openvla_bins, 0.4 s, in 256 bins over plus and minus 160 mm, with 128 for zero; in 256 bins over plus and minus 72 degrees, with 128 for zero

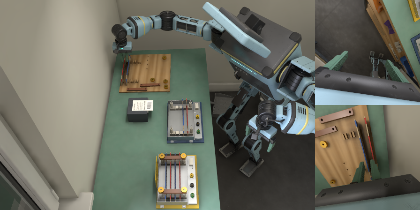R -200 -280 2008, 8 64 76, -100 2 9, 18. L 452 160 1462, 7 64 76, -64 -55 53, 110. Base. Camera 1445, -7 -65 -76

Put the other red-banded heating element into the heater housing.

116 132 158 128 128 128 42 128 128 128 128 128 128 255 128 128 128
